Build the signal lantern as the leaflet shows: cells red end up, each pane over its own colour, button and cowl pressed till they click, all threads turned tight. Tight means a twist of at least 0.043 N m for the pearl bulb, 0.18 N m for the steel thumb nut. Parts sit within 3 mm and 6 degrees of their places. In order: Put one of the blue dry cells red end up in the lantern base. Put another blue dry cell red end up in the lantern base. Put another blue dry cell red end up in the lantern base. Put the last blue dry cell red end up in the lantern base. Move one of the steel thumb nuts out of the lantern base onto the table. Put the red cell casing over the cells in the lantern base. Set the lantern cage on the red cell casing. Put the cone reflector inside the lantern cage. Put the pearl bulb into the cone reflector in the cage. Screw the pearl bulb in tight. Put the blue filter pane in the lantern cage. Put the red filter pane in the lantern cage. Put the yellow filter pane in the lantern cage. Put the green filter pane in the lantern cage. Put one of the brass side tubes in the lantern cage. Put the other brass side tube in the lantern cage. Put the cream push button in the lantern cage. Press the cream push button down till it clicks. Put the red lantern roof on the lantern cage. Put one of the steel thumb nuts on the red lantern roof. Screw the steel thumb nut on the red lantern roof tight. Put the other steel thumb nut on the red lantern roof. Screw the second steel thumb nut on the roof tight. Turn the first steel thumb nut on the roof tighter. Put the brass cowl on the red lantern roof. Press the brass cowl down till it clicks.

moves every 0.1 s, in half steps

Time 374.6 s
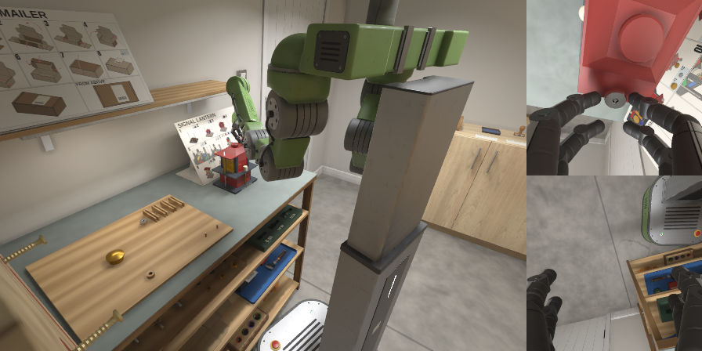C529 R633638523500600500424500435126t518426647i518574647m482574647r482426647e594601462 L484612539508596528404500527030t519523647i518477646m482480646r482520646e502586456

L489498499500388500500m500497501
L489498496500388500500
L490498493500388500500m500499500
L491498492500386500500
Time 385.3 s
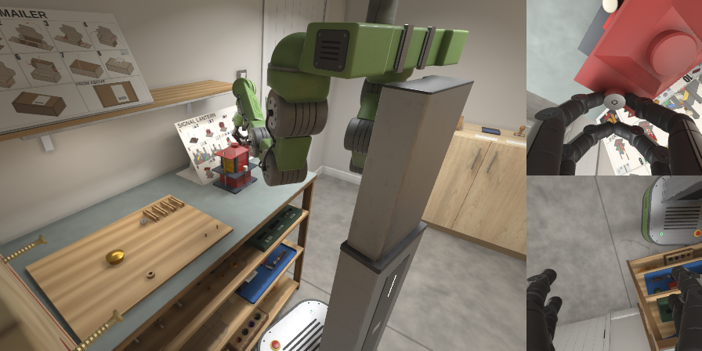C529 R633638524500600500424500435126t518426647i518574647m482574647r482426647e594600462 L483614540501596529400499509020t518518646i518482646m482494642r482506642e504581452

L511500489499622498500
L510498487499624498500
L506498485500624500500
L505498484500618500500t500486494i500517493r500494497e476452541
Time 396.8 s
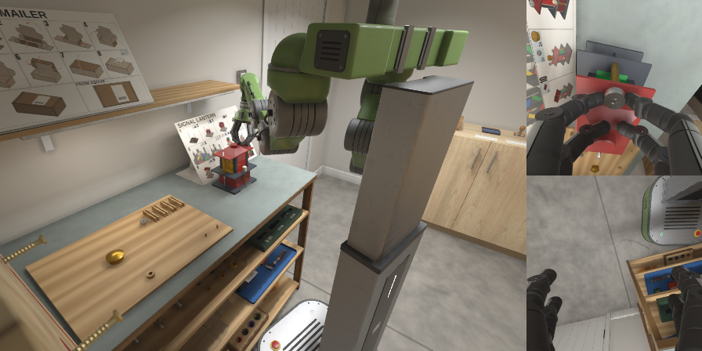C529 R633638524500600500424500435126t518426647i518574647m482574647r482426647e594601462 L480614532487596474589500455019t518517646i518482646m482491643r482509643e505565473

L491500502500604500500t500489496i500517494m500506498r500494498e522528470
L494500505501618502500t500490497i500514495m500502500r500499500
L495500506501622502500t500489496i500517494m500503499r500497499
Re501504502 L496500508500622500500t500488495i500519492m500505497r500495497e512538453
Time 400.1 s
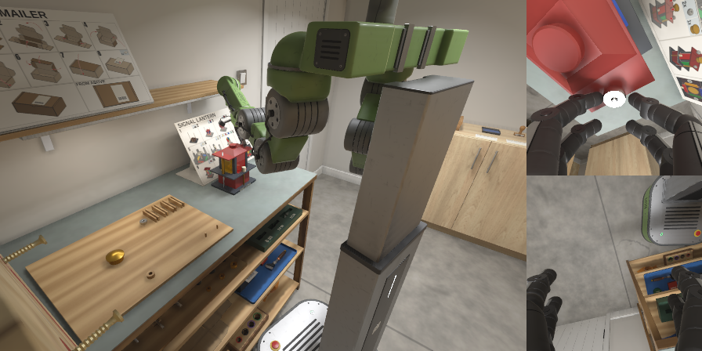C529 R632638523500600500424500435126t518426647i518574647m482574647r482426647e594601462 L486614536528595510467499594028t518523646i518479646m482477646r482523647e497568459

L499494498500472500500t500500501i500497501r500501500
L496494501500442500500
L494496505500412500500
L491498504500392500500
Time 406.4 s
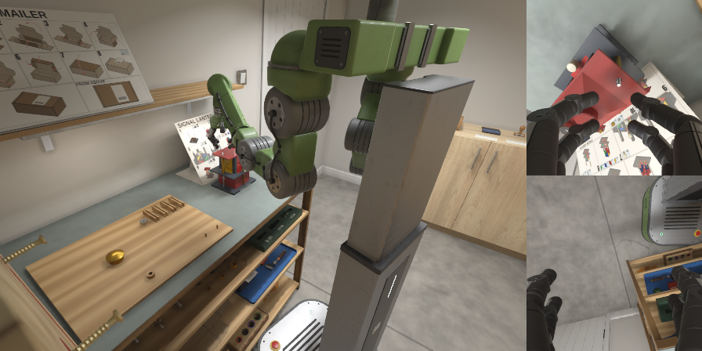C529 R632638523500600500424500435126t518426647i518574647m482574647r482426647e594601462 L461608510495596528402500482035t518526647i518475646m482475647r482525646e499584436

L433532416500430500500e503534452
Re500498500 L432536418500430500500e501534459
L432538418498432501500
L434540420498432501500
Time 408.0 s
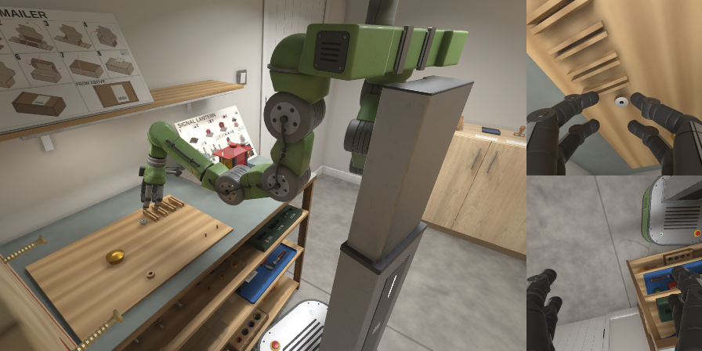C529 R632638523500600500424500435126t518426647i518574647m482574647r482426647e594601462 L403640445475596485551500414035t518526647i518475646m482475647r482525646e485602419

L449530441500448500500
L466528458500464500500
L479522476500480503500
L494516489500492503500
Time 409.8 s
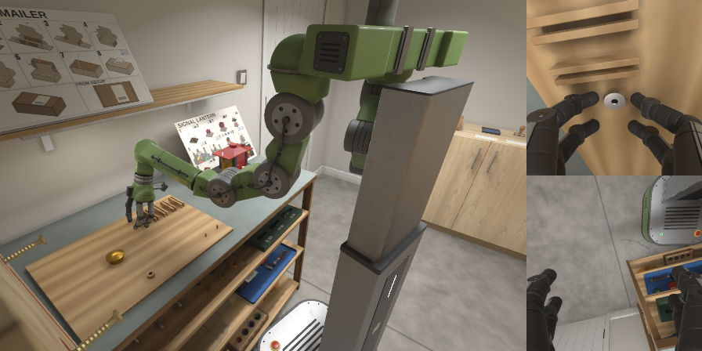C529 R632638523500600500424500435126t518426647i518574647m482574647r482426647e594601462 L396652437479596479570500428035t518526647i518475646m482475647r482525646e479604419

hold
Lt500495500i500504500m500505500r500496500
Lt500495500i500504500m500505500r500496500
Lt500495500i500504500m500505500r500496500
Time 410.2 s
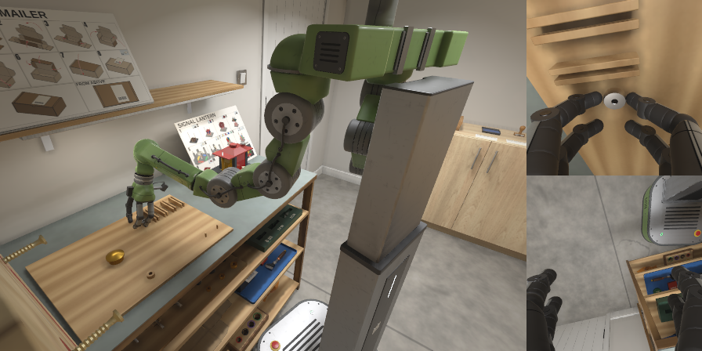C529 R632638523500600500424500435126t518426647i518574647m482574647r482426647e594601462 L396652437479596479570500429025t518520647i518479646m482480647r482521646e479604419

Lt500495500i500504500m500505500r500496500
Lt500501500i500499500m500505500r500496500
Lt500501500m500505500r500496500
Lm500505500r500496501
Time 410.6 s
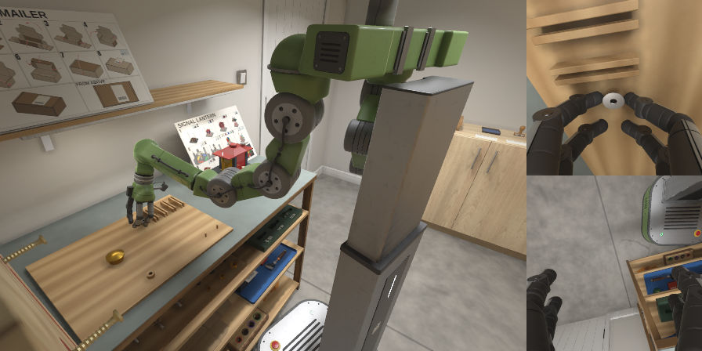C529 R632638523500600500424500435126t518426647i518574647m482574647r482426647e594601462 L396652437479596479570500428024t518519647i518479647m482486647r482516646e479604419

Lm500505500r500496500
Lm500505500r500495500
Lm500505500r500494500
Lm500505500
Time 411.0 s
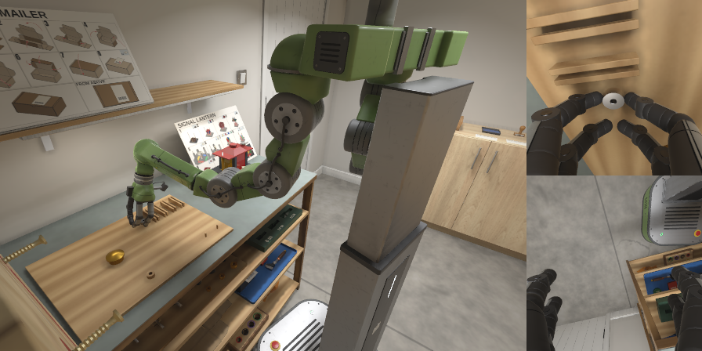C529 R632638523500600500424500435126t518426647i518574647m482574647r482426647e594601462 L396652437479596479570500429024t518519647i518479647m482491647r482511647e479604419

Lm500505500r500495500
Lt500498500i500501500m500501500r500499500
Lt500493498i500509498m500508496r500491496
Lt500488496i500516495m500515492r500485492
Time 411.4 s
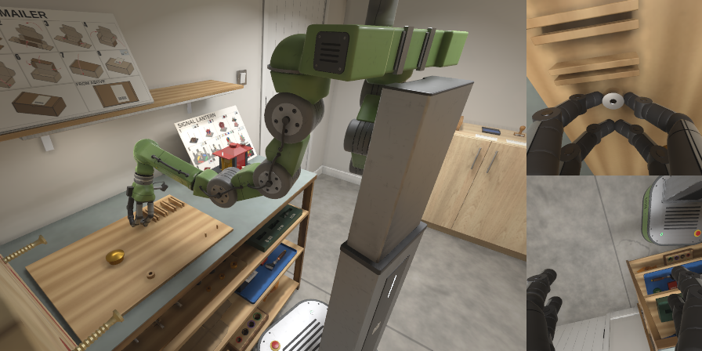C529 R632638523500600500424500435126t518426647i518574647m482574647r482426647e594601462 L396652437479596479570500428021t518517647i518480646m482495646r482507646e479604419

Lm500514493
Lm500514493
Lt500490496i500515495r500486494
Lt500489496
Lm500515492r500485493
Li500516494
hold
Lt500489495i500517494m500516492r500484492
L503498500t500488495
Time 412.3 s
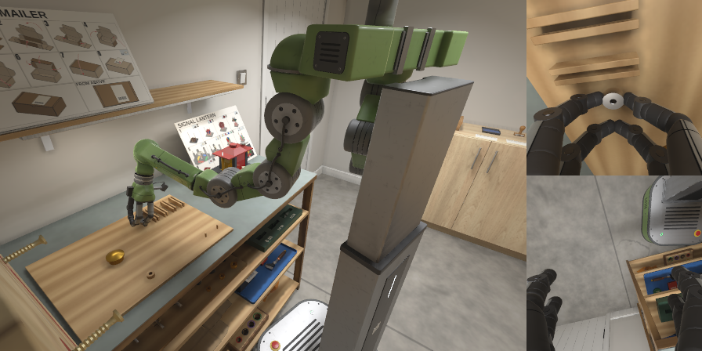C529 R632638523500600500424500435126t518426647i518574647m482574647r482426647e594601462 L396653437479596479570500428019t518516646i518481646m482496646r482506646e479604419

hold
Li500518493m500517491r500483491
Lt500488495
Li500519493m500518491r500482491
L500496500t500487495
L500490500i500520492m500519490
L503482500r500481490
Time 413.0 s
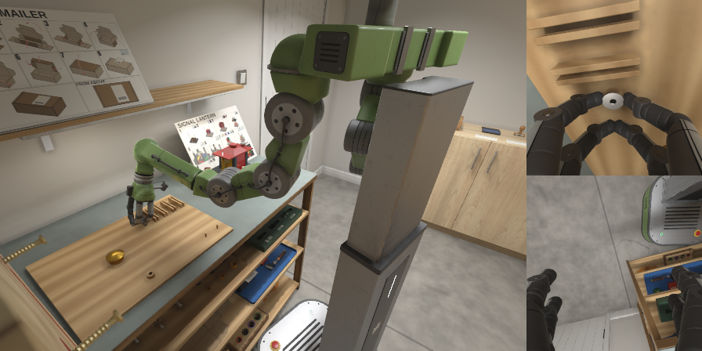C529 R632638523500600500424500435126t518426647i518574647m482574647r482426647e594601462 L396652438479596479570500429019t518516646i518481646m482496646r482506646e478604419

L510474507
L519468518
L536462533
L550456552502502499500
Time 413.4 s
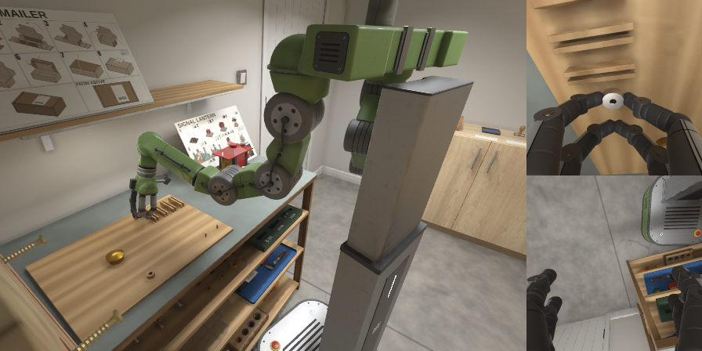C529 R632638523500600500424500435126t518426647i518574647m482574647r482426647e594601462 L400646441479596480570500428019t518516646i518481646m482496646r482506646e480603420

L561452564
L566450570
L569450570499502498500
L568452572
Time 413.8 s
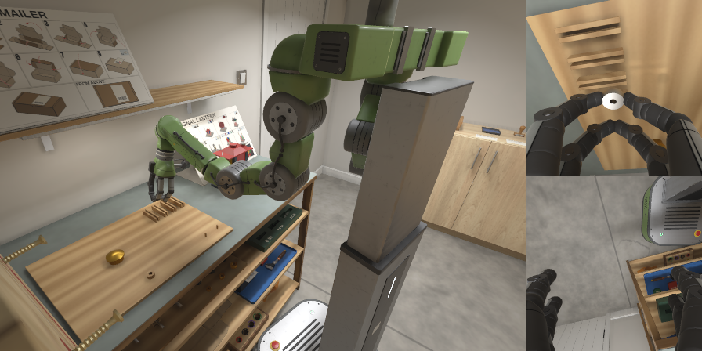C529 R632638523500600500424500435126t518426647i518574647m482574647r482426647e594601462 L413636455479596480569500427019t518516646i518481646m482496646r482506646e486600425

L568452572500502500500
L568454572502502499500e522462529
L568452572
L566452570500502497500
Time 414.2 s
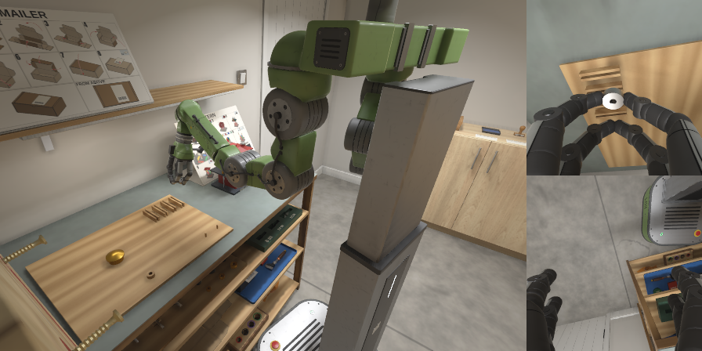C529 R632638523500600500424500434126t518426647i518574647m482574647r482426647e594601462 L426626470478596481568501427019t518516646i518481646m482496646r482506646e490593430

L568454569499504498500
L568450572
L568452572502502499500
L565450571502502499500
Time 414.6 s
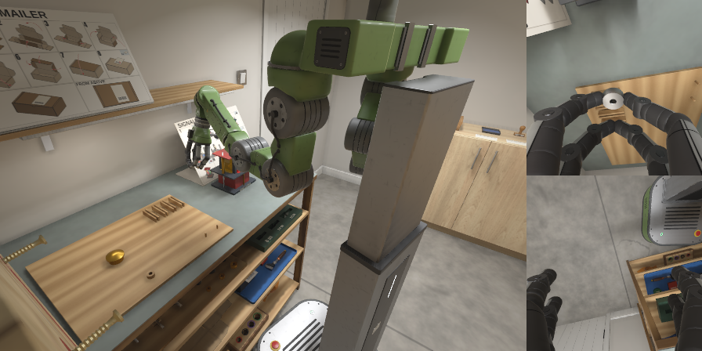C529 R632638523500600500424500435126t518426647i518574647m482574647r482426647e594601462 L440617485478596481566500425019t518516646i518481646m482496646r482506646e495584437

L565452569
L566452566500502500500
L562456558
L555462549
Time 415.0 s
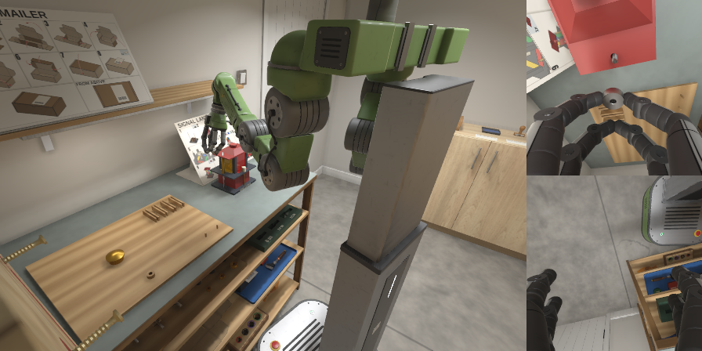C529 R632638523500600500424500435126t518426647i518574647m482574647r482426647e594601462 L453608499478596481565500424019t518516646i518481646m482496646r482506646e499571445

Re500502500 L536484530e513468517
L518506514500498500500e506494508
L505512504e502508503
Le498506501
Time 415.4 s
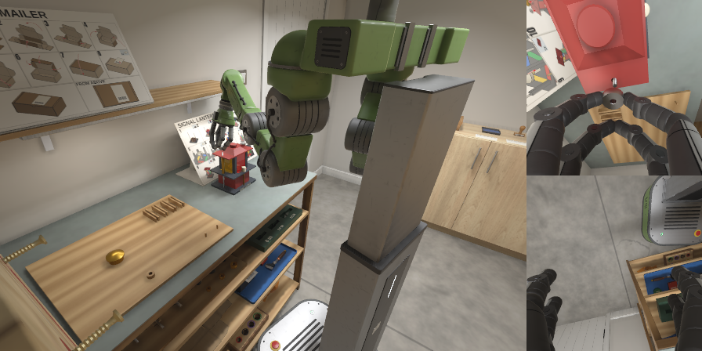C529 R632638523500600500424500435126t518426647i518574647m482574647r482426647e594601462 L459607504478596480566500425019t518516646i518481646m482496646r482506646e501568447

hold
hold
hold
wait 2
L499500496
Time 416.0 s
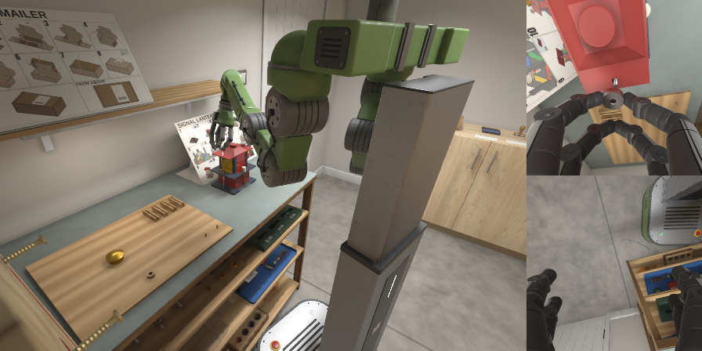C529 R632638523500600500424500435126t518426647i518574647m482574647r482426647e594601462 L458607504478596480566500425019t518516646i518481646m482496646r482506646e501568447

hold
hold
hold
L503500498
L504504499
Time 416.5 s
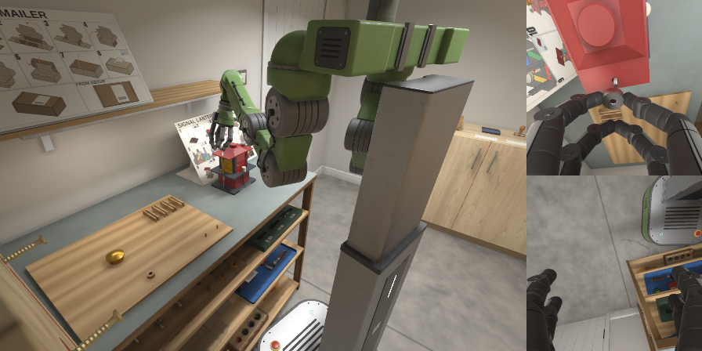C529 R632638523500600500424500435126t518426647i518574647m482574647r482426647e594601462 L458607503478596480566500425019t518516646i518481646m482496646r482506646e501568447

L506506498e503502498
L506508498e504500495
L505508496e504504495
L502510499e500508497
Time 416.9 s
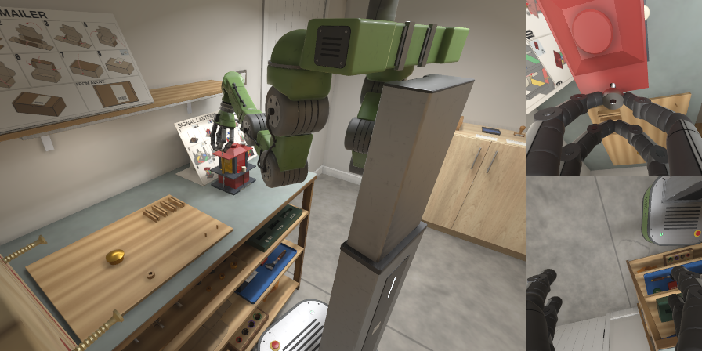C529 R632638523500600500424500435126t518426647i518574647m482574647r482426647e594601462 L460609504478596480566500425019t518516646i518481646m482496646r482506646e501569447

L500510497503500500500e500510497
L500510497
L500510497
L500510497
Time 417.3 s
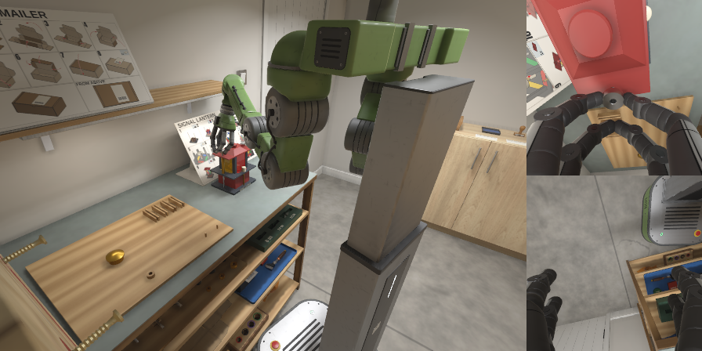C529 R632638523500600500424500435126t518426647i518574647m482574647r482426647e594601462 L460611504478596481566501425019t518516646i518481646m482496646r482506646e502571446

L500508497
hold
hold
hold
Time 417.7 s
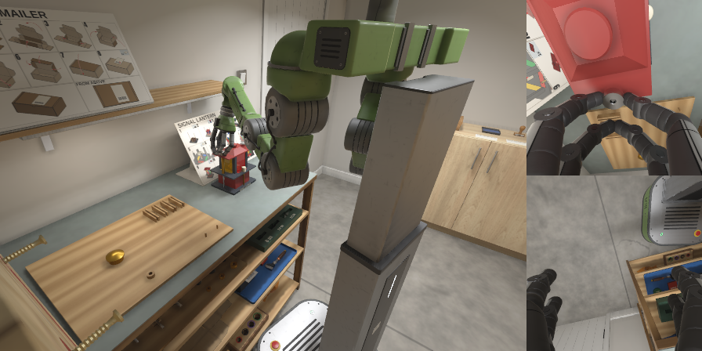C529 R632638523500600500424500435126t518426647i518574647m482574647r482426647e594601462 L459613503478596481566500425019t518516646i518481646m482496646r482506646e502572446

L502496499500504500500
L500496500500510500500
L500496500500524500500
L498498501500540500500
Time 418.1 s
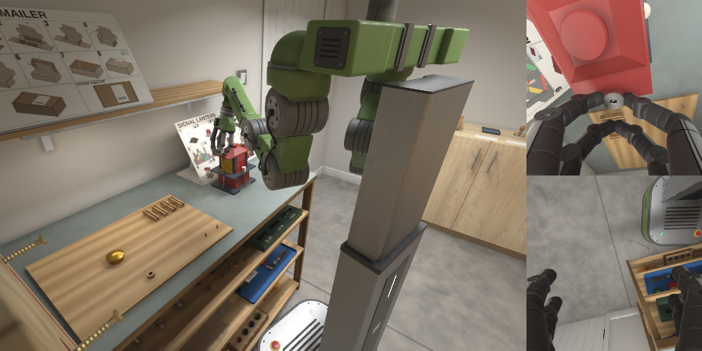C529 R632638523500600500424500435126t518426647i518574647m482574647r482426647e594601462 L459613504477596483560500420019t518516647i518481646m482496646r482506646e502573445

L498498504500572500500
L498498507502600499500
L500498510502616499500
L500498510500618500500e506536462
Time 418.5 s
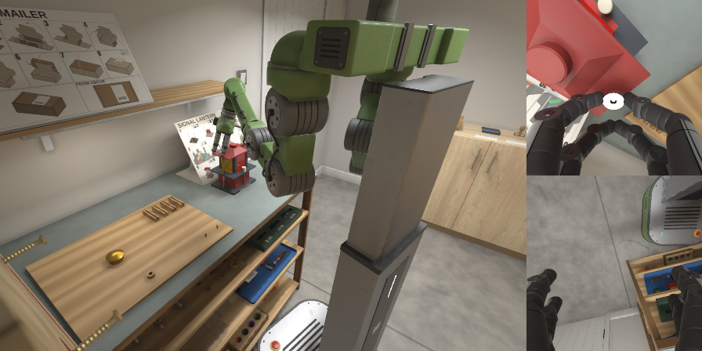C529 R632638523500600500424500435126t518426647i518574647m482574647r482426647e594601462 L458613506471596500501500400019t518516647i518481646m482496646r482506646e504578439

L504498509500620500500
L507498510500620500500
L509498508502618499500
L509498506502618499500
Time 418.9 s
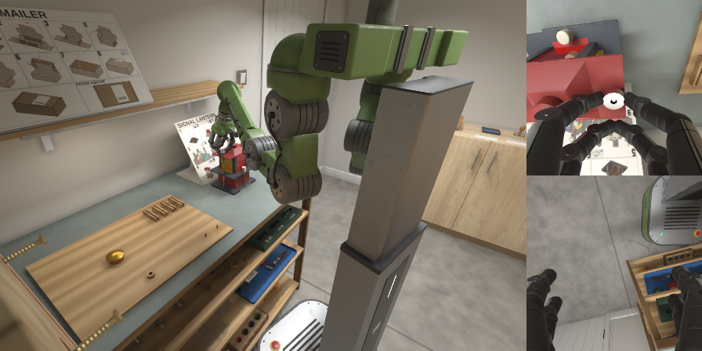C529 R632638523500600500424500435126t518426647i518574647m482574647r482426647e594602462 L459613509481596521425500433019t518516647i518482646m482496646r482506646e504582432

L512498503502618499500
L514498502500620500500
L513498500500620500500
L513498497500620500500
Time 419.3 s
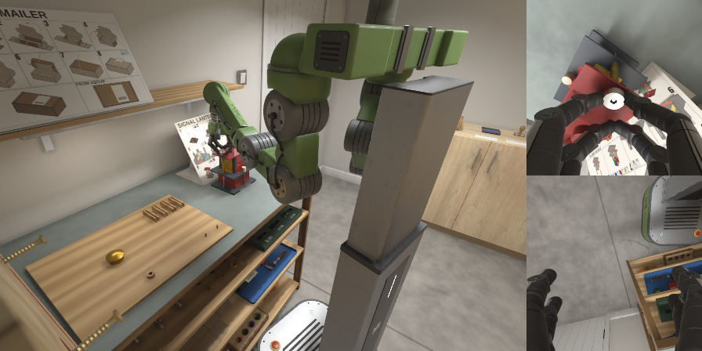C529 R632638523500600500424500435126t518426647i518574647m482574647r482426647e594602462 L462613510504596528401500512019t518516647i518482646m482496646r482506646e500579432

L512498493500618500500
L511498491500618500500
L510498490502618499500
L509498488503616500500
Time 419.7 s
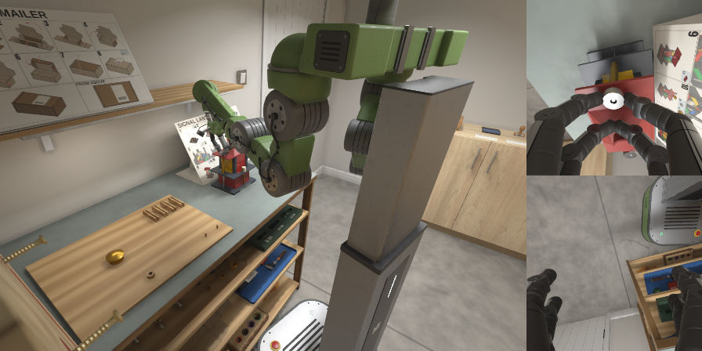C529 R632638523500600500424500435126t518426647i518574647m482574647r482426647e594602462 L465613509524596516442501582019t519516647i518482646m482496646r482506646e494569437

L506498488501596502500
L503498490500572500500
L501498494500540500500
hold
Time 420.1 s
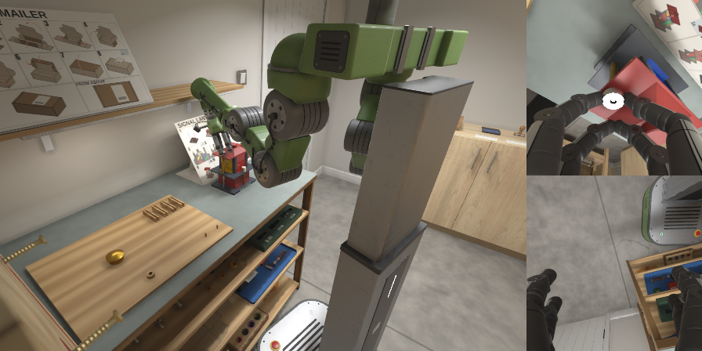C529 R632638523500600500424500435126t518426647i518574647m482574647r482426647e594602462 L466613507530595502491501600019t519516647i518481646m482496646r482506646e491563442

hold
L500498497
Lt500490496i500515494m500514493r500486493
Lt500496499i500505499m500505498r500495498
Lt500501500i500499500m500499500r500501500e500508503
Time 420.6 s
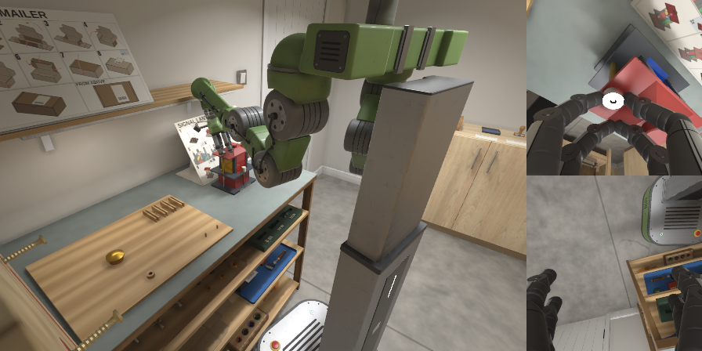C529 R632638523500600500424500435126t518426647i518574647m482574647r482426647e594602462 L466613507529596502492500600020t519516647i518480647m482495646r482507646e491563442

Lt500501500i500499500m500499500r500501500
Re500498500 Lt500502500i500499500m500498500r500502500e498514504
Lt500502500i500498500m500498500r500502500
L502500499500496500500t500506500i500495500m500493500r500507500
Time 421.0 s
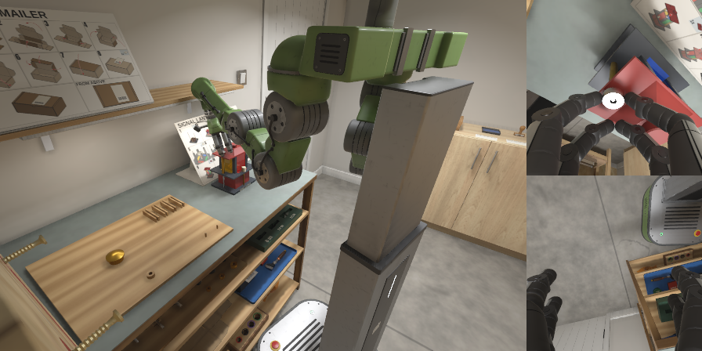C529 R632638523500600500424500435126t518426647i518574647m482574647r482426647e594601462 L466613507529596502492500600025t519519647i518478647m482493646r482509646e491566443

L500496500500484500500t500507500i500492500m500485500r500514500
L500494500500466500500t500504500i500494500m500485500
L500494503500432500500i500498500
L496496505500402500500i500502499
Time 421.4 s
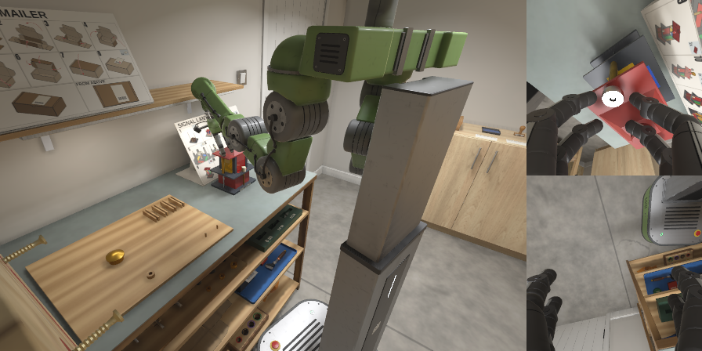C529 R632638523500600500424500435126t518426647i518574647m482574647r482426647e594601462 L466612508526596512458500591036t519524647i518472647m482478646r482522646e492571441

L495498506500386500500i500504499r500502500
L492498506500384500500i500504500m500499500
L491498504500384500500
Re500498500 L490498503500382500500e525544486
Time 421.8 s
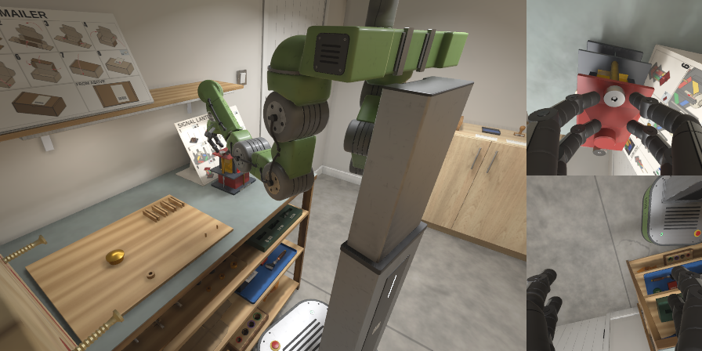C529 R632638523500600500424500435126t518426647i518574647m482574647r482426647e594601462 L463612510509596527405500531032t519524647i518476647m482477646r482523646e495586436

L490498500500382500500
L490496497502384499500
L488498494500382500500
L490498493500382500500
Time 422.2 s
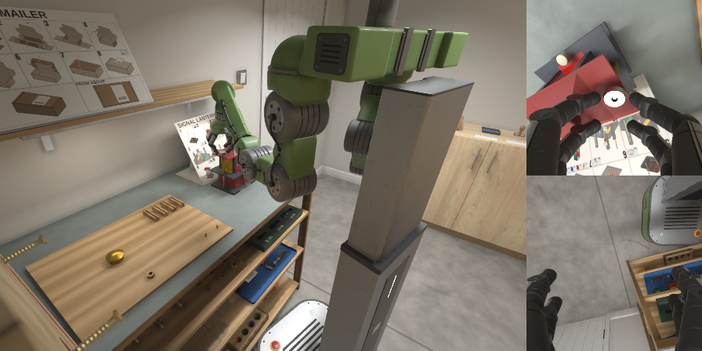C529 R632638523500600500424500435126t518426647i518574647m482574647r482426647e594601462 L460612510486596525413500451032t519524647i518477647m482477646r482524646e500592436

L491498492500384500500
L493498490500384500500
Re500502500 L496498488500384500500e510468523
L499500486500384500500
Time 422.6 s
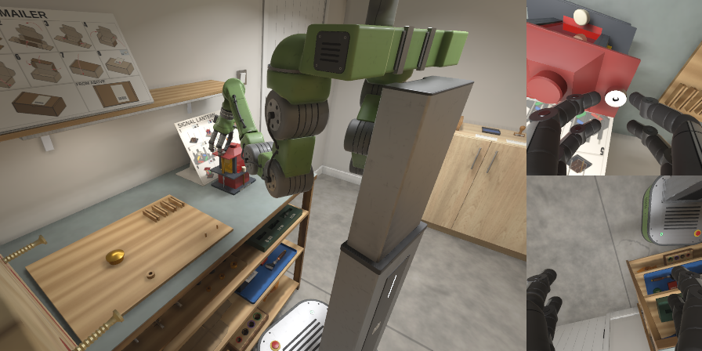C529 R632638523500600500424500435126t518426647i518574647m482574647r482426647e594601462 L458612507472596507478500403032t519524647i518477647m482477646r482524646e502590441

L501498484500384500500
L502502486500384500500
L503498488500382500500
L505500486498386501500
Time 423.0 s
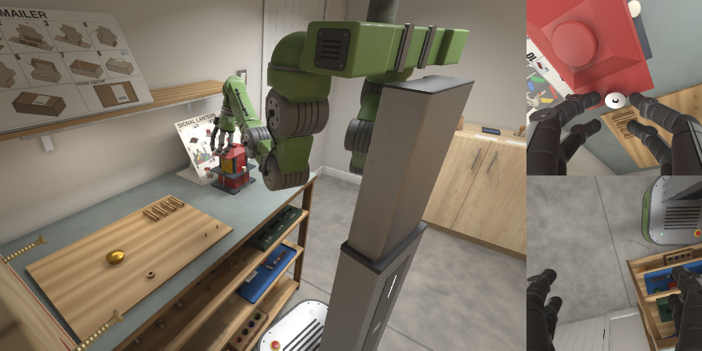C529 R632638523500600500424500435126t518426647i518574647m482574647r482426647e594601462 L459612505476596484557500418032t519524647i518477647m482477646r482524646e502579447

L505502486500406500500
L504506489500432500500
L504504492500462500500
hold
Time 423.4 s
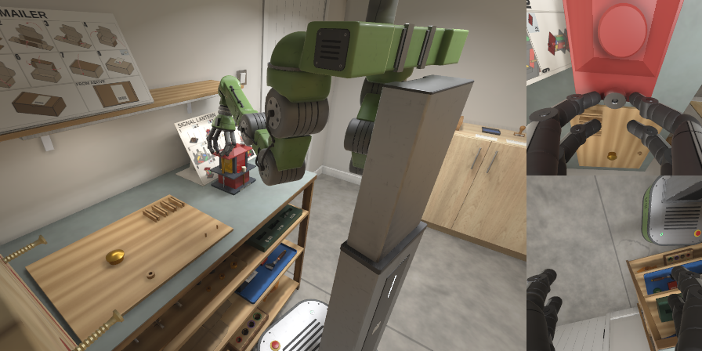C529 R632638523500600500424500435126t518426647i518574647m482574647r482426647e594601462 L460613503485596475586500448032t519524647i518477647m482477646r482524646e499569449

hold
hold
Lt500494499i500505500m500505500r500495500
L500500497502502499500
Lt500494500i500505500
